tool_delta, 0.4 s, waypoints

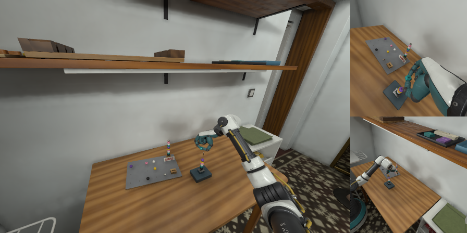R 157 439 552, -18 97 -18, -72 0 70, 5, tips 18 32 106, 18 61 108, 7 45 62, -10 42 56, -22 42 51. Base. Camera 628, 1 40 92, 100 -3 0

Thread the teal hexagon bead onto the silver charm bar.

R480487495500500500495t500504498i501494497m500500500r500500500l500500500 B500500500
